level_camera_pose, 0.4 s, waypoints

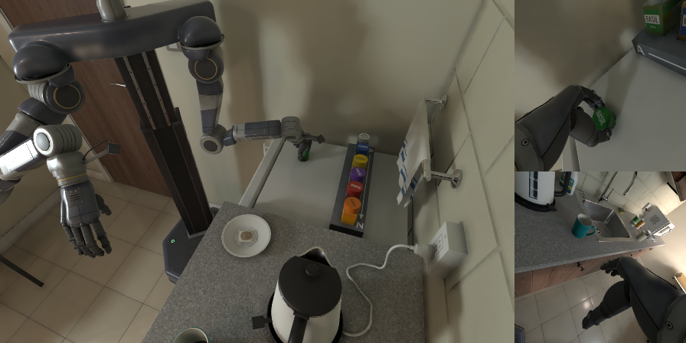R -414 551 370, 0 100 0, 32 0 -95, 96, tips 15 -12 123, 21 106 124, 4 106 125, -13 107 122, -28 104 102. L 142 767 854, 0 100 0, -46 0 -89, 40, tips 15 -18 124, 24 -74 125, 6 -73 125, -10 -41 63, -21 -39 58. Base. Camera 791, -5 71 71, 100 7 0
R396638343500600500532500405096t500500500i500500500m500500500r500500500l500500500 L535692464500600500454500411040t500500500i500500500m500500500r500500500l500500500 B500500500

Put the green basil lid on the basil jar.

L546679463500600500458500409025t501481496i499509498m500509497r500500496l500500497
